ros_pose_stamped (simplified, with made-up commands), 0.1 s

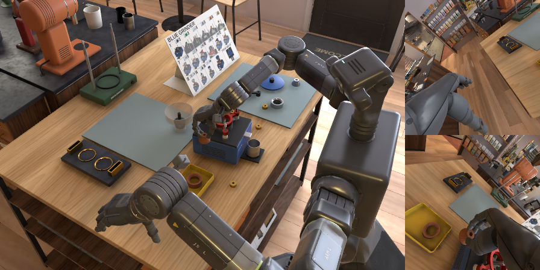R 501 -74 179, -1 0 -100, 100 2 -1, 15, tips 15 33 124, 24 63 125, 6 63 126, -10 42 56, -22 41 51. L 398 487 409, 0 0 -100, -100 0 0, 96, tips 15 12 123, 21 -106 124, 4 -106 125, -13 -107 122, -28 -104 102. Base. Camera 27 858 1142, 34 -65 -68, -90 -44 -2
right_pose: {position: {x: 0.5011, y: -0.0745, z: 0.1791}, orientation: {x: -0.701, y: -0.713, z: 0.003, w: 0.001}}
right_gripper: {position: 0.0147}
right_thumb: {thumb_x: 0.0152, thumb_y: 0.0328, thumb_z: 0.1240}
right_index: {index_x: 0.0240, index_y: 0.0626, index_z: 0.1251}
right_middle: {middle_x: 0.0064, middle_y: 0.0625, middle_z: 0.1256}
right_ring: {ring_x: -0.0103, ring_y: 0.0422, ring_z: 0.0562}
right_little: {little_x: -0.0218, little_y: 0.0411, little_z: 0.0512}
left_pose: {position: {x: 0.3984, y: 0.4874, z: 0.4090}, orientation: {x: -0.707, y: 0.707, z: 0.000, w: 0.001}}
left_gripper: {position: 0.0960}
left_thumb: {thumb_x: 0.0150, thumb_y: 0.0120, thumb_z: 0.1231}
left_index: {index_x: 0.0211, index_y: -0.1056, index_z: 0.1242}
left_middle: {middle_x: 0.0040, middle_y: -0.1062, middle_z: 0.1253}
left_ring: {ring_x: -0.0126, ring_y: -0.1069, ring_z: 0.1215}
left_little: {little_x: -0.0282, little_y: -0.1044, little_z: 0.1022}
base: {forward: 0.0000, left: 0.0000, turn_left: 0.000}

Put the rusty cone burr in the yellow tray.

right_pose: {position: {x: 0.5038, y: -0.0287, z: 0.1508}, orientation: {x: -0.673, y: -0.740, z: 0.000, w: -0.001}}
right_gripper: {position: 0.0000}
right_thumb: {thumb_x: 0.0172, thumb_y: 0.0511, thumb_z: 0.1175}
right_index: {index_x: 0.0222, index_y: 0.0541, index_z: 0.1225}
right_middle: {middle_x: 0.0059, middle_y: 0.0523, middle_z: 0.1216}
right_ring: {ring_x: -0.0105, ring_y: 0.0424, ring_z: 0.0561}
right_little: {little_x: -0.0214, little_y: 0.0411, little_z: 0.0510}
left_pose: {position: {x: 0.3985, y: 0.4874, z: 0.4082}, orientation: {x: -0.707, y: 0.707, z: 0.000, w: 0.001}}
base: {forward: -0.0001, left: -0.0001, turn_left: 0.000}
